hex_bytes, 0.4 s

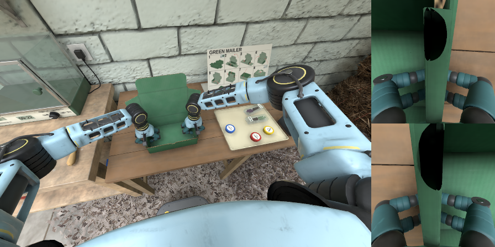R 38 594 377, -1 100 1, -97 -1 -22, 3, tips 19 -11 107, 19 8 106, -19 8 107, -19 -11 106. L -194 594 320, 0 100 1, -97 1 -24, 6, tips 18 12 107, 19 -10 105, -19 -11 105, -19 11 105. Base. Head -12 54. Camera 592, 0 81 59, 100 0 0

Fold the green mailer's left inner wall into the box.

8058027FD800800800FFF8008008008008008008008008008008008008027FE82B800800800F0680080E80480080080080080080080080F804800800800800800
